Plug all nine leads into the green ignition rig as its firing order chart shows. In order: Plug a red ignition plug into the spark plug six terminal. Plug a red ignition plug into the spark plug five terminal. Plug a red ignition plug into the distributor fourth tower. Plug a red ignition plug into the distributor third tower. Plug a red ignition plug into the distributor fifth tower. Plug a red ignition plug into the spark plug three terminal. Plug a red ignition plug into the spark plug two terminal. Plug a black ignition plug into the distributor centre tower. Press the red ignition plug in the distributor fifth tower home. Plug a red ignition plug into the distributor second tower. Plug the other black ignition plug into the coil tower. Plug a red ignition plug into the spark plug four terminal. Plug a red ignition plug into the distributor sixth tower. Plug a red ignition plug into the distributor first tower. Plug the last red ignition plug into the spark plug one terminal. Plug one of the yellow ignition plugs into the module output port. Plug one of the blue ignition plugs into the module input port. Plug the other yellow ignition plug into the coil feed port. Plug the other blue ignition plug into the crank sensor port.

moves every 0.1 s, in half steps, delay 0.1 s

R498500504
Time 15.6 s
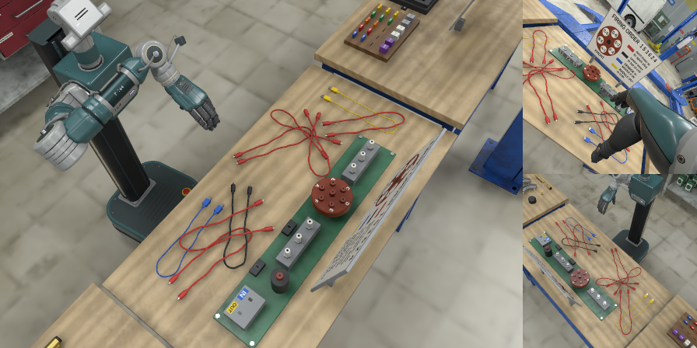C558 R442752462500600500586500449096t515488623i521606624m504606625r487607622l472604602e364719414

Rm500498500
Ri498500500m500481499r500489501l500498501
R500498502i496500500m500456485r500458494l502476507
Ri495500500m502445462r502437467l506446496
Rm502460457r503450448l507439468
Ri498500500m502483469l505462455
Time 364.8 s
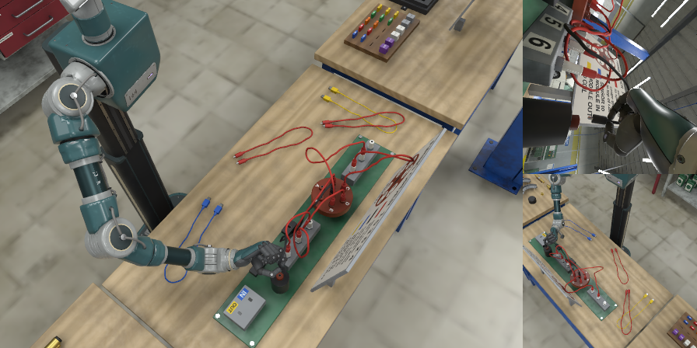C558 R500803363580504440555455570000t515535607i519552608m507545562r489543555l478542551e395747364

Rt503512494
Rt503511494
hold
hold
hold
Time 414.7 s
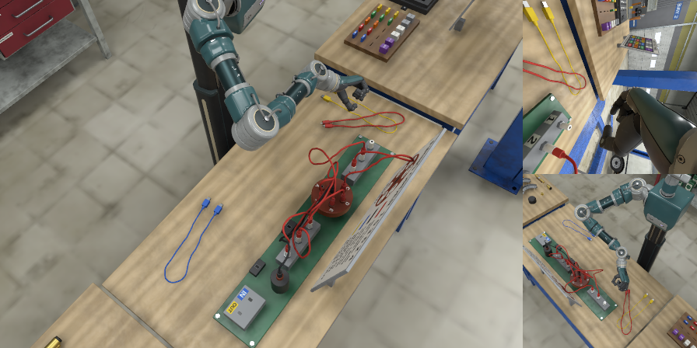C558 R568788496556571457561500579012t517528606i517566608m506544574r490540566l479539560e484729430

hold
hold
R496490508500498506500
R491482516501496514500
R485482527503494522500
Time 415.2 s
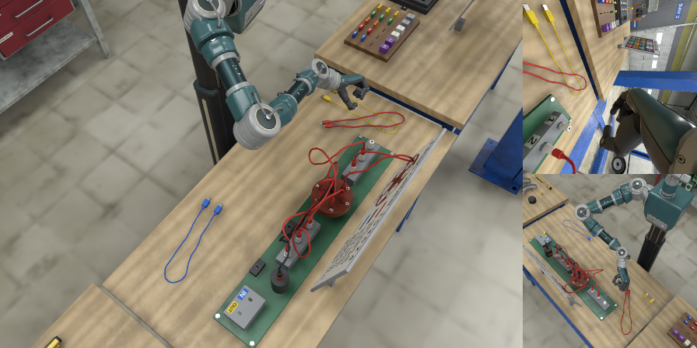C558 R567786497554573458560502580012t517528606i517566608m506544574r490540566l479539560e485728430

R481486531505490530500
R479490531508488534500
R479494531510488534500
R479498529510490534500
R481498529510490536500
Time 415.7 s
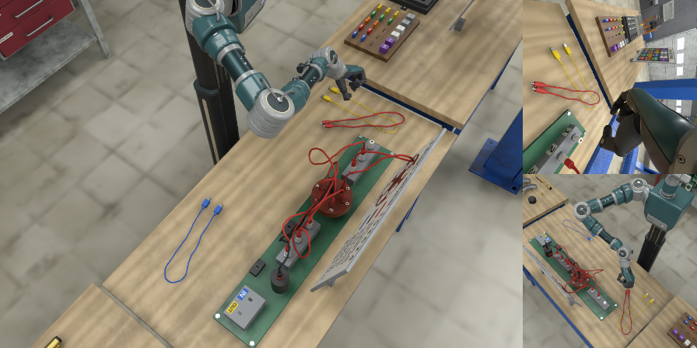C558 R561785505536587467549512586012t517528606i517566608m506544574r490540566l479539560e493716430

R481498527510490536500
R481498527510490534500e533452514
R483500525512490533500e529460515
R485500521512490533500e525480517
R485500519512490533500e519498515
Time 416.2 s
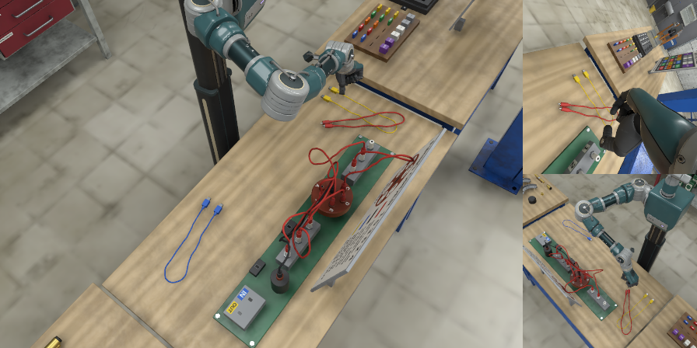C558 R555785512506598479534518592012t517528606i517566608m506544574r490540566l479539560e504703435

R485500519512490533500e517512515
R487502517514490533500e515522515
R489502513514490533500e513526513
R490506508516488533500
R492518506515488531500
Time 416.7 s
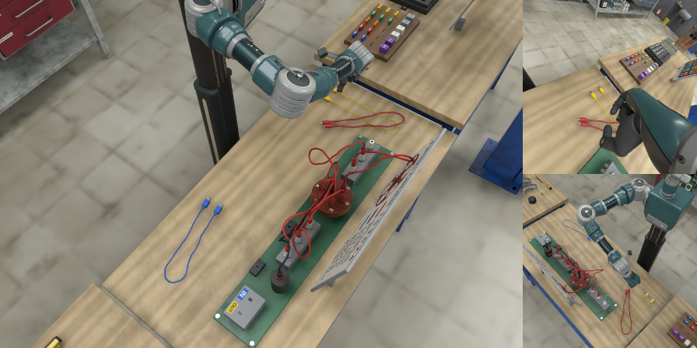C558 R551786515477597490519514597012t517528606i517566608m506544574r490540566l479539560e507709439

R496548502515490527500
R498580498515490521500
R500600496513494515500e506576536
R500604494508496510500e506570540
R502604494506498506500e500570542
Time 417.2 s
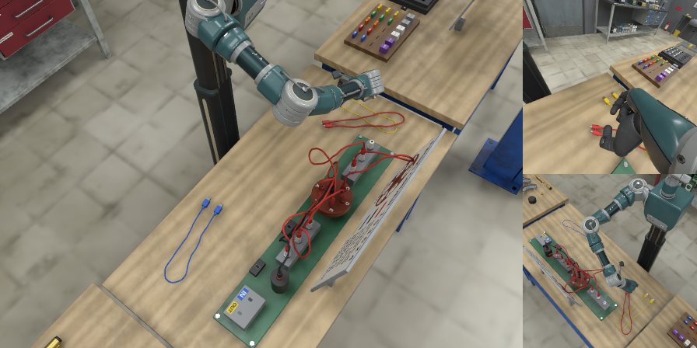C558 R550806514460592500510504599012t517528606i517566608m506544574r490540566l479539560e509727447

R502602494506498502500e500568546
R502592494e500558544
R502578496502500498500e500546540
R502558498
R500542500500500498500
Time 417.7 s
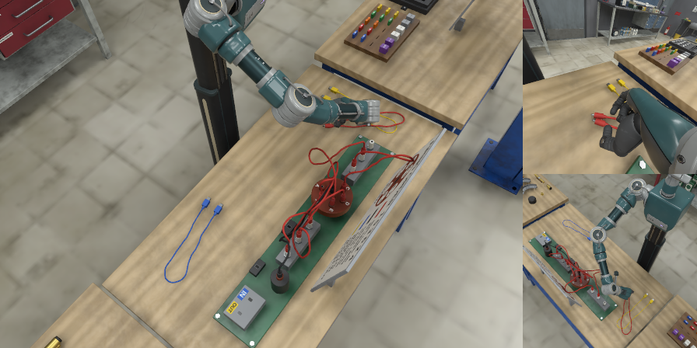C558 R551829513459591504509500600012t517528606i517566608m506544574r490540566l479539560e509742458

R500526502
R500514502
hold
R498502502
hold
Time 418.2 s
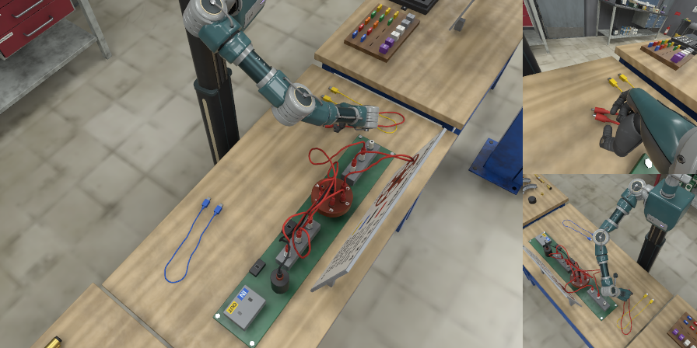C558 R551833513460591504509500600012t517528606i517566608m506544574r490540566l479539560e509744461

hold
R500498502
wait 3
R501518512500498504500
R501538520500494506500
R499540520500496506500
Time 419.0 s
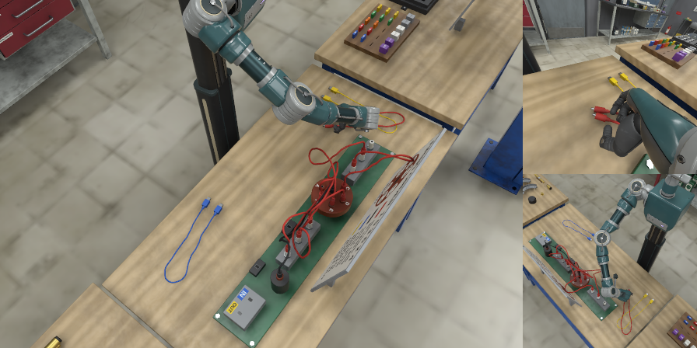C558 R551837515457590503507500600012t517528606i517566608m506544574r490540566l479539560e511747467

R498532508
R498524500
R498516500
R498508504
R498504506
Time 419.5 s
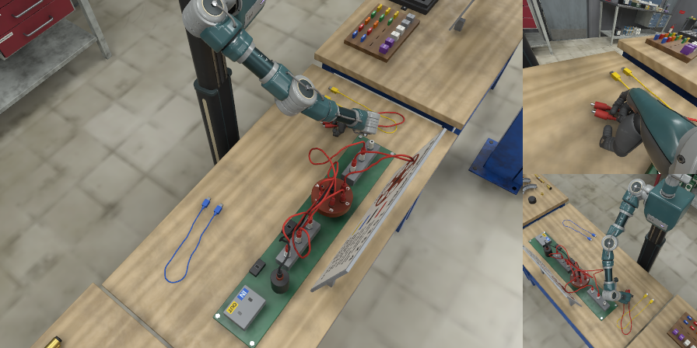C558 R551843516456590503507500600012t517528606i517566608m506544574r490540566l479539560e512751475

R498504508
R498504508
R498504508
Ri500502501e497510512
hold
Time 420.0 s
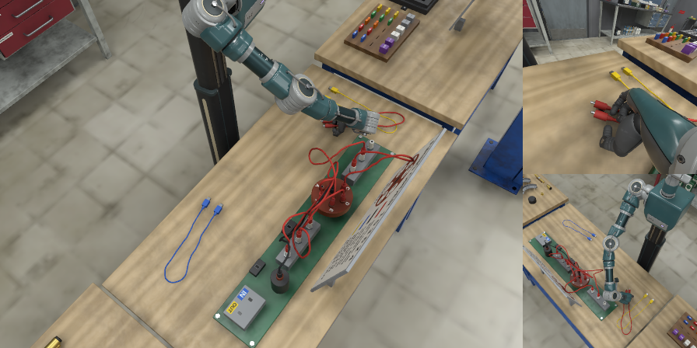C558 R552844517457590504507500600011t517528606i518564607m506544574r490540566l479539560e511752477

R498502504
Ri499503501
hold
Ri499503502
Ri499503502
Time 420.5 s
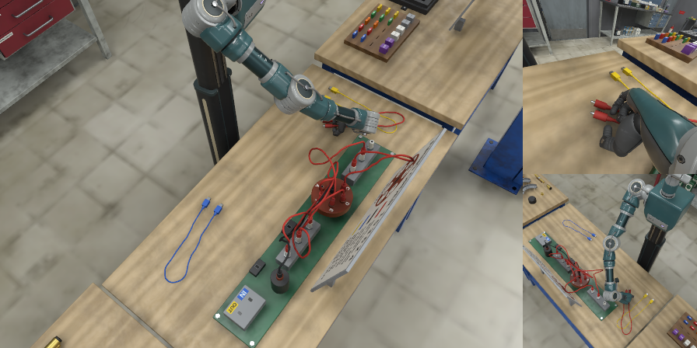C558 R551844517456590504507499600012t517528606i518565607m506544574r490540566l479539560e511752477

Rt500503500i499499501
Rt500505500i500496501
R496500502i500496501
Rt500503500i500496501
Rt500502500i500495500
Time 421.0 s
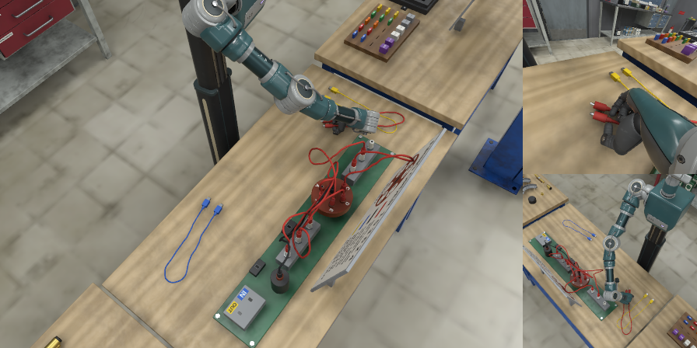C558 R551844517457590504507499600005t517532607i518561608m506544574r490540566l479539560e511752477

Rt500502500i501495500
Rt500502500i501495500
Rt500503500i500495500
Rt500503500i500495500
Rt500501498i500497498
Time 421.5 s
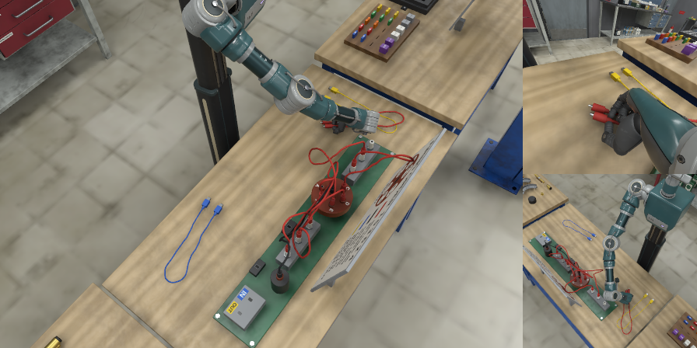C558 R551844517456590504507499600000t517535607i519556608m506544574r490540566l479539560e511752477

Rt501509494i502490494m500500498r500501498l500500498
Rt502516490i503485490m500500497r500500497
Rt503518489i504483489m500500497r500500497l501500497
Rm500500497r500500497
Rm500500497r500500497l501501497
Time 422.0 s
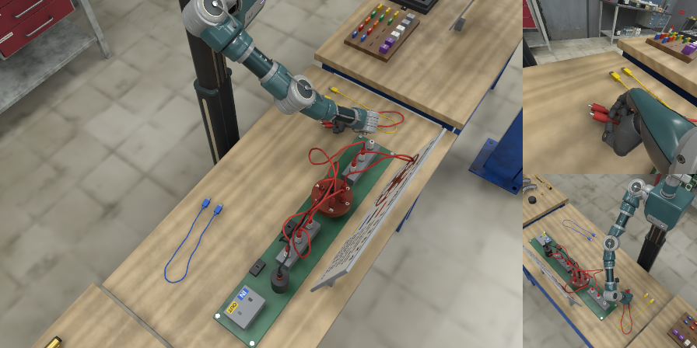C558 R551844517456590504507500600000t517536606i519554607m506544570r490540563l479539557e511752477

Rm500500497r500500497
Rm500500497r500500497l500500498
Rt503518489m500500497r500500497l500500498
hold
Rm500500497r500501498l500501498
hold
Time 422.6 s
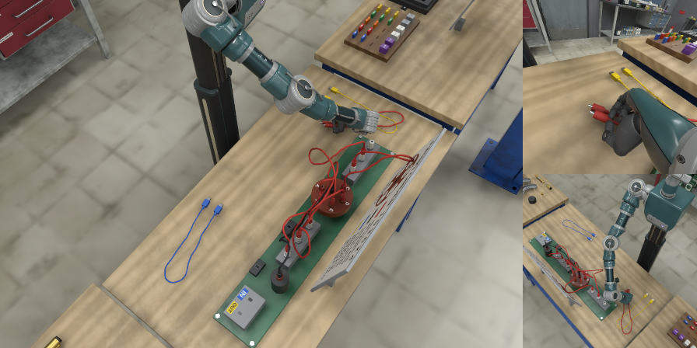C558 R551844517457590504507500600000t518537606i519554607m507544565r491540558l479540553e511752477

hold
R498490500i504483489m500501499r499501499l500501499
R498476500
R496458502
R492440506502500500500r500502499
R484420509504500502500
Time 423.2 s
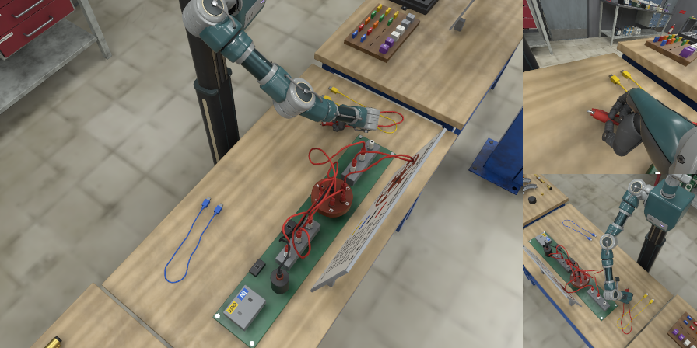C558 R551839517457590503507500600000t518536606i519554608m507545563r490542557l478541551e510750471

R477404513504500504500e487458429
R469398513506502504500e485454429
R463402512506502502500e475458431
R454404506508504500500e465462432
R448406502510506498500e455462432
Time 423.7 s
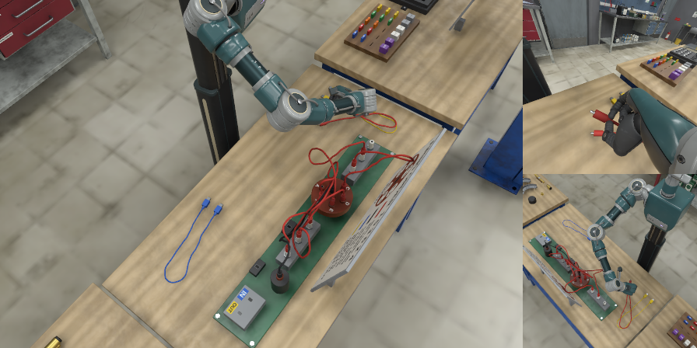C558 R543812519456590507508496600000t518536606i519553607m507545563r490543556l478541551e502737447

R438414497510508492500
R430428491509510486500
R423450480507514480500
R425472472507516474500
R432488465505516470500
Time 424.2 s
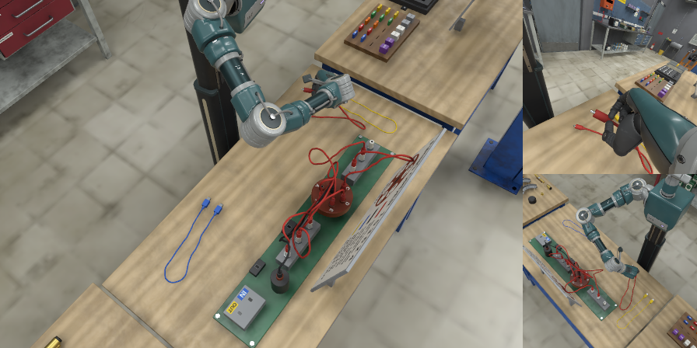C558 R528794516468593517516488598000t518536606i519553608m507545563r490543556l478541551e485730431

R442496463503516470500e384474459
R452500464499518470500
R460500464496518468500
R464500462494516468500
R468498459493516470500
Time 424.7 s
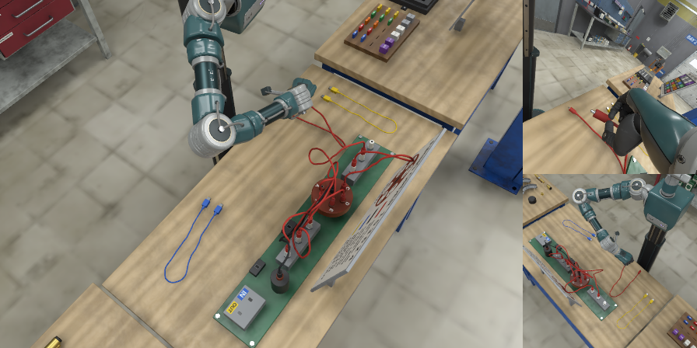C558 R514793505502598520528480594000t518536606i519553607m507545563r490543556l478541551e448722421

R472498459493516470500
R478500459490516468500
R482500457488518469500
R486500457489518471500
R492498454487516471500
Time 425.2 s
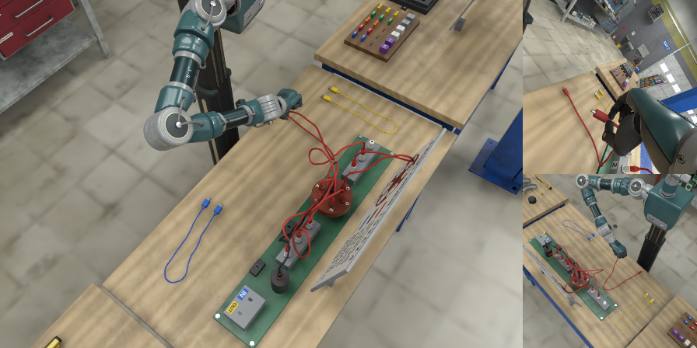C558 R509792493530595511536478591000t518536606i519553607m507545563r490543556l478541551e430715422

R496498456485516473500
R496500468487512481500
R499500482491508486500
R501498488494506490500
R504498492496506490500
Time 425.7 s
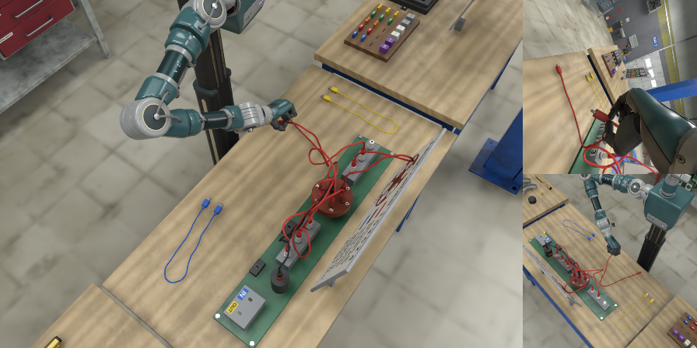C558 R508792481550587496542480588000t518536606i519553607m507545563r490543556l478541551e419708424

R504500492494506490500
R502500490492504490500
R500498492494504492500
R502498494494506492500
R504502496494506492500e488504505
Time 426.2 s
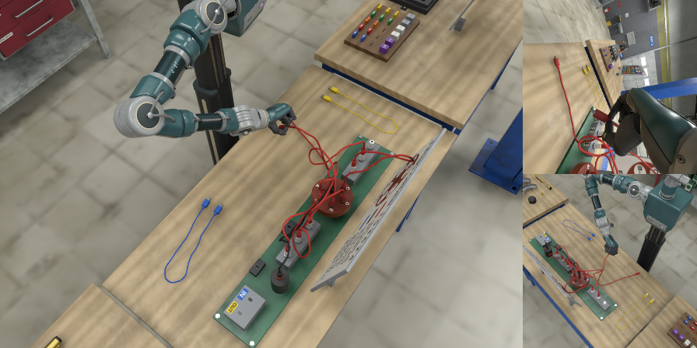C558 R509791476557581490544480588000t518536606i519553607m507545563r490543556l478541551e414708426

R506500496494506492500e494500504
R506498494492506492500e498494504
R506500496492504492500e494500506
R504502496494504494500e481508513
R507504488491506488500e440550547
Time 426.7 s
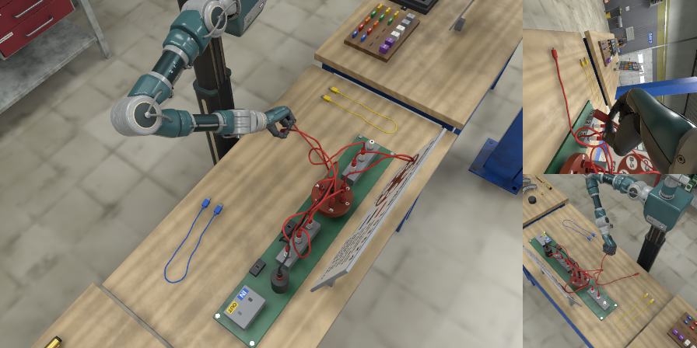C558 R510790473562576484546481587000t518536606i519553607m507545563r490543556l478541551e413708427

R511508471485512481500e423570562
R511508445477518473500e413572574
R512508423470524467500e416572582
R514512417466524468500
R519512439471516471500
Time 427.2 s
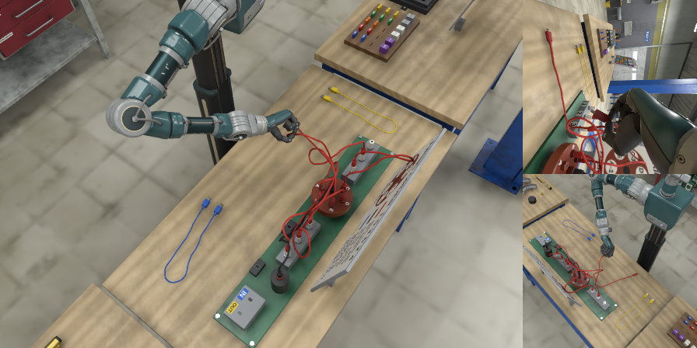C558 R514792462572560466553484583000t518536606i519553607m507545563r490543556l478541551e398725442

R534510452473512473500
R538516450473512475500
R542520450473512477500
R546524452473510479500
R548528458473508481500
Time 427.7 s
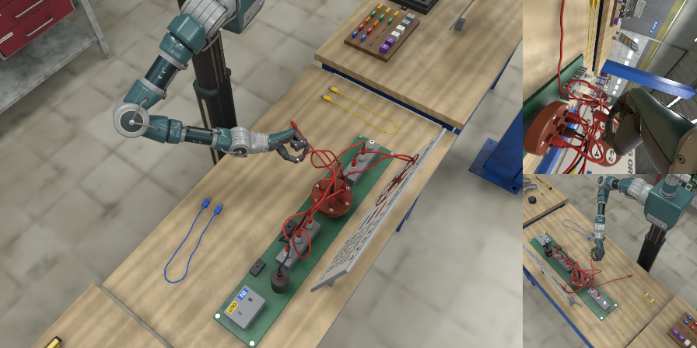C558 R523795447578532446559492580000t518536606i519553607m507545563r490543556l478541551e400744452

R550528466475506483500
R545526474479504487500
R535524480488502495500
R525520487492500498500
R514514493
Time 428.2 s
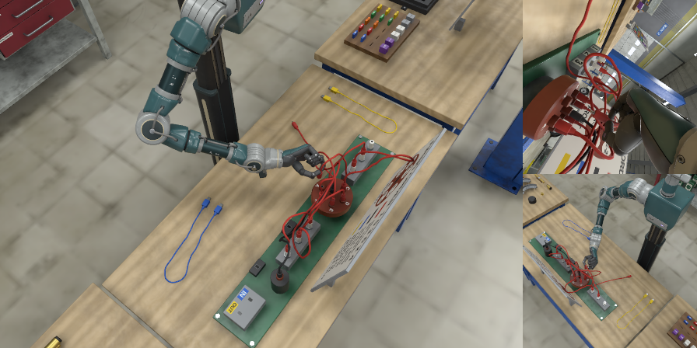C558 R534802439578513439562499579000t518536606i519553607m507545563r490543556l478541551e409754455

R506508498
hold
R500500502
hold
hold
